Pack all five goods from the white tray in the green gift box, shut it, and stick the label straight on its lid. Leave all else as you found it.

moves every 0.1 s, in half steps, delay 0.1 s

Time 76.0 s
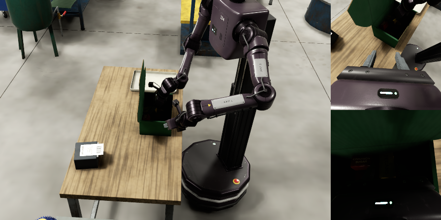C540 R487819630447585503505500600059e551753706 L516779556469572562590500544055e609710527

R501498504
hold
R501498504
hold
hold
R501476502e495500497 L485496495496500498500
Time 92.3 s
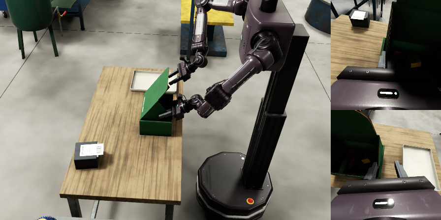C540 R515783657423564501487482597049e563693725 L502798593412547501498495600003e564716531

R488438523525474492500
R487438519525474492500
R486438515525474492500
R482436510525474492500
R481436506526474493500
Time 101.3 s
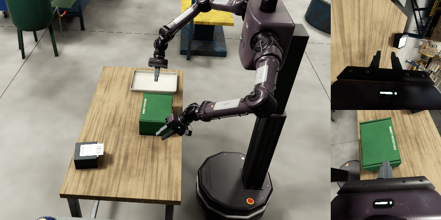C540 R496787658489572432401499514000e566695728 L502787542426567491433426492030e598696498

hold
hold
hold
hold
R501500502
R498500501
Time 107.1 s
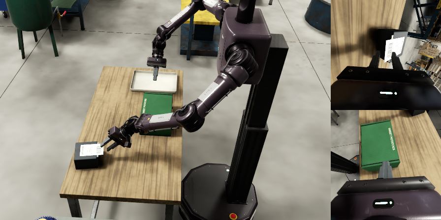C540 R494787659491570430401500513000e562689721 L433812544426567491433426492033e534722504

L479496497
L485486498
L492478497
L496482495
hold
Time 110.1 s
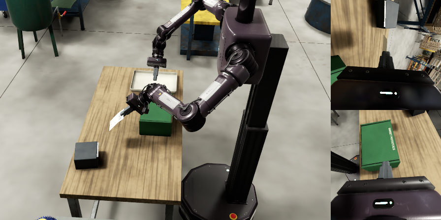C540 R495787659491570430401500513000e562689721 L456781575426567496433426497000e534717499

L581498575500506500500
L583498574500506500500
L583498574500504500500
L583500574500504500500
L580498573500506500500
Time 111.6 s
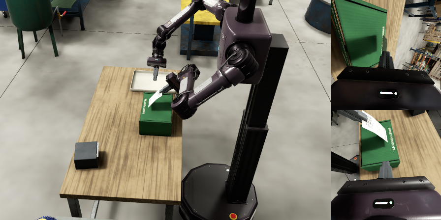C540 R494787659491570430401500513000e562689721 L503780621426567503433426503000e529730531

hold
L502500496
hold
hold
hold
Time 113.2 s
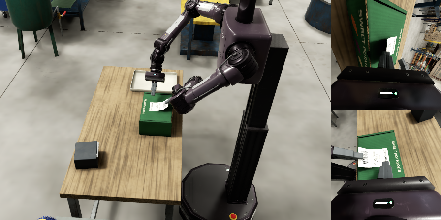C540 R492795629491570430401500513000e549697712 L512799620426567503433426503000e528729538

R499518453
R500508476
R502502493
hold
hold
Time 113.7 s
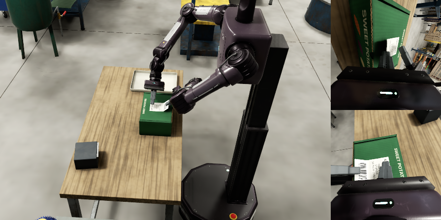C540 R492800619490571430401500514000e544702707 L512801620426567503433426503000e528729539

R502508499
R502518499
R503520497
R503518497 L502498499500502500516
R502510499 L496494498
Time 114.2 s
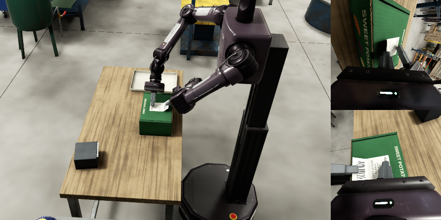C540 R492803619490571430401500514000e543704706 L512801620426567503433426503000e528729538

L493490498
L492490499
L494496500
L504500499
L517500498
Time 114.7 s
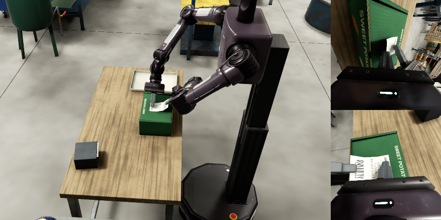C540 R492804619490570430401499514000e543704705 L512799620426567504433426504000e528729537

L527498498
L529498496501500502500
L526500496
L521498497
L514498498
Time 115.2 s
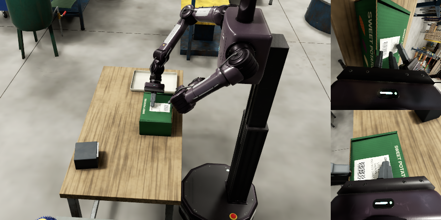C540 R492804619490570430401500514000e543704705 L517799620426567504433425503016e528730539

L506500498
hold
hold
L493498477499500496500
R502504499 L482496455499500490500
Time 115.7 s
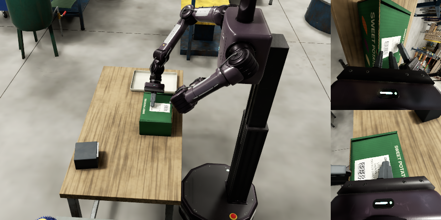C540 R492804619490570430401500514000e543704705 L519799620426567504433425503016e528730539

R500492497 L468494433499500487500
R499482493 L459494422500500484500
R493482482 L452502433500500484500
R489490478 L449512454499500487500
R487498476 L455520473499500490500
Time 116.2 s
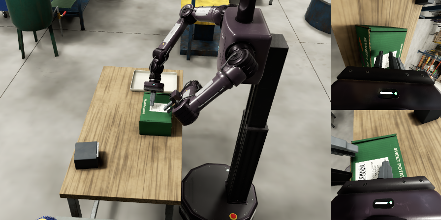C540 R491802617490571430401500514000e543704705 L510799603435576504424435504016e531728517

R487504479 L468524485
R494514487 L485526495
R502516493 L494522500500500500500
R524512497 L500518500
R544506499e511498512
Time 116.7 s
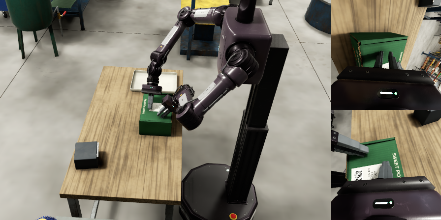C540 R489804613490571430401500514000e540706701 L502804599438579503422438504015e534729514

R561508497
R571508496
R577508494
R575508495
R575508498
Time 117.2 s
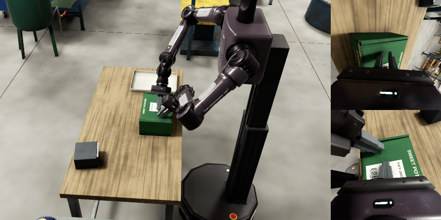C540 R502804612488570430401498515000e546705707 L502804599438579503422438504014e534729514

R569508506
R538506522
R500504537
R462504533
R436502521
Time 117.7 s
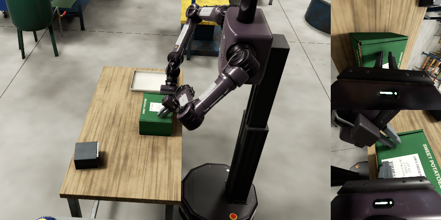C540 R514805616490570429401499514000e551705712 L503804600438578504422438504014e534729514

R421502513
R419502507
R425502505
R429502507
R447502525
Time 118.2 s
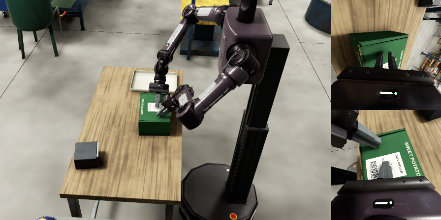C540 R497804619491570429401501513000e545704707 L501804600437578503422437503013e534729514

R473502539
R512504535
R550506520
R573506505e527492524
R580506497
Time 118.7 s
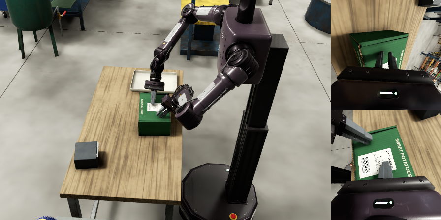C540 R493804625489570430401499514000e546703708 L501804600438578504422438503013e533729514

R578506493
R576506492
R568506493
R557506493
R536506493
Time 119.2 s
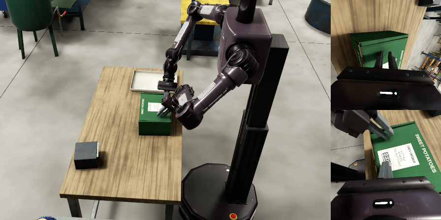C540 R511805624488571430401498515000e554702715 L502804600438578504422438504014e533729514

R520504496
hold
hold
R503482497 L505492493
R501460502500498497540 L504466489499500498537
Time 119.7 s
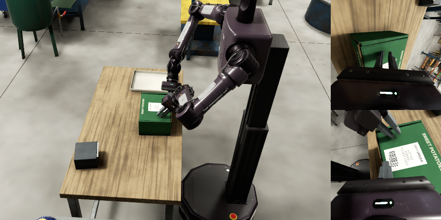C540 R516805624489571430401499514000e556702715 L502804600438578504422438504014e534729514

R487440519500500500540 L501442467
R476436539500500500540 L497432442
R466444559500500500540 L495440422
R458456571500500500540 L493452416
R452462576500500500536 L493466432
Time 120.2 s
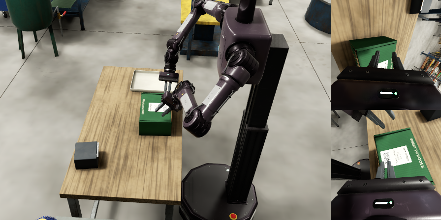C540 R511792632490571430401500514014e562694721 L501791589438579504421438504043e542727500

R451464577 L495476451
R454466575 L497488476
R460468570 L501496492
R468474555
R479480537
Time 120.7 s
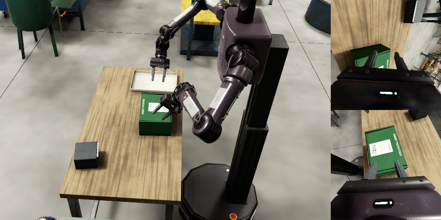C540 R498782653490571430401500514050e566688723 L500785578438579504421438504051e549723490

R490488516e490492498
Re490494498
hold
hold
hold
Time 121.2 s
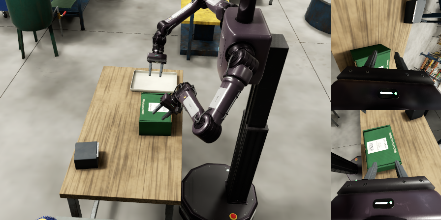C540 R495779658490571430401500514050e565687723 L500785578438579503421438504051e549723490

hold
R503500497 L503500500
R502500496
hold
hold
hold
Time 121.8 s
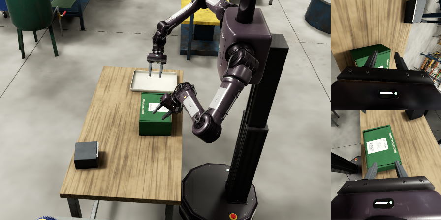C540 R494780658490571430401500514050e565687723 L500785578438579503421438504051e549724490

hold
hold
hold
hold
hold
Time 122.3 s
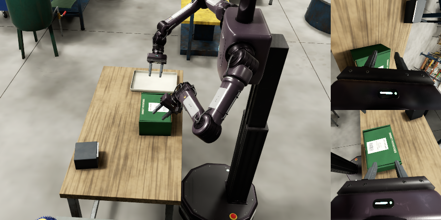C540 R494780658490571430401500514050e565687723 L500785578438579503421438504051e549724490

hold
hold
hold
hold
hold
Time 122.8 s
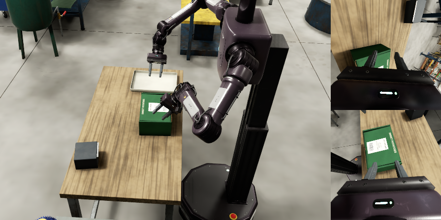C540 R494780658490571430401500514050e565687723 L500785578438579503421438504051e549724490

done
